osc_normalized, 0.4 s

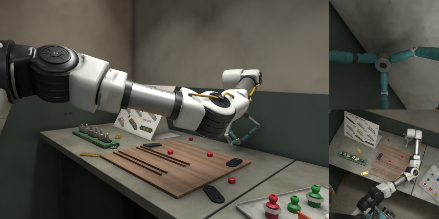R 234 -893 13, 9 -24 -97, 63 76 -13, 25, tips 0 -19 167, 15 9 167, -17 10 167. Base. Camera -530 -242 285, 92 -37 -13, -37 -93 2

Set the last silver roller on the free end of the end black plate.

[0.016, 0.041, 0.043, 0.001, 0.002, 0.028, 0.89, 0.000, 0.000, 0.000, 0.000, 0.000, 0.000, 0.000, 0.000, 0.000, 0.000, 0.000, 0.000]
